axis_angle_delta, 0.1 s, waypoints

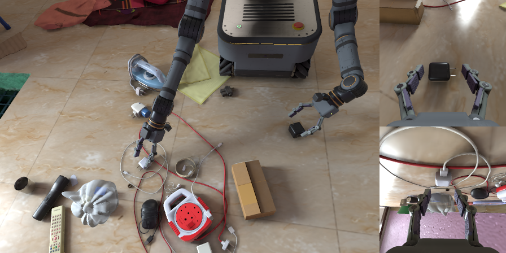R 693 -445 56, 60 -38 -71, 54 84 0, 56. L 481 139 47, 32 -67 -67, -90 -43 0, 87. Camera 1070 -85 915, -52 -19 -83, -17 98 -12

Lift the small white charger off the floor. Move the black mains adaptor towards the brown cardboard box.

right position: 0.0 -0.1 -1.9; rotation: -0.32 0.04 -0.95 0.3
left position: 0.0 0.0 -2.1; rotation: 0.68 -0.55 -0.49 0.6
